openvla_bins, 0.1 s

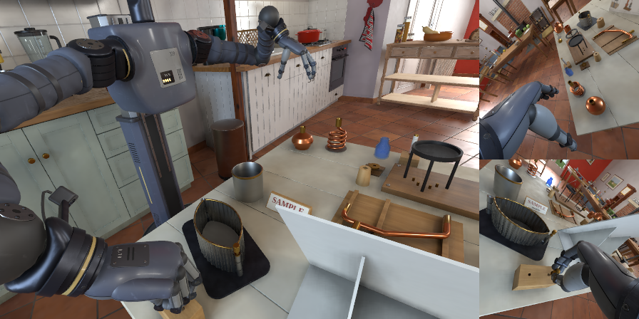R -95 201 345, 19 84 50, 92 -33 21, 4, tips 16 37 124, 24 56 125, 7 56 125, -9 40 61, -21 39 55. L 204 -308 865, 9 87 48, -87 -17 47, 96, tips 15 12 123, 21 -106 124, 4 -106 125, -12 -107 122, -28 -104 102. Camera 1181, -9 -87 -48

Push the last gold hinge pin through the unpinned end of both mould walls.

127 122 125 128 128 128 0 128 128 128 128 128 128 128 128 128 128 128 127 128 129 127 128 128 128 128 128 128 255 128 128 128 128 128 128 128 128 128 128 128 128 128 128 128
